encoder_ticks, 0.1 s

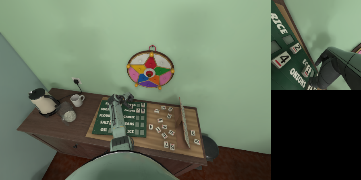R joints 2 25 61 -41 -60 20, 708 -157 86, -17 -47 -87, 94 -34 0, 30, tips 20 22 149, 20 90 150, 8 52 89, -13 49 79. Torso joints 811. Base. Head -16 49. Camera 105 -22 968, 63 -19 -75, -28 -96 0
2075,2336,2742,1586,1365,2275,30,20,22,149,20,90,150,8,52,89,-13,49,79,811,0,0,2048,1861,2602

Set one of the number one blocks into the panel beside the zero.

2073,2347,2702,1570,1376,2310,29,20,23,149,20,91,150,8,52,89,-13,48,79,811,0,0,2048,1862,2602
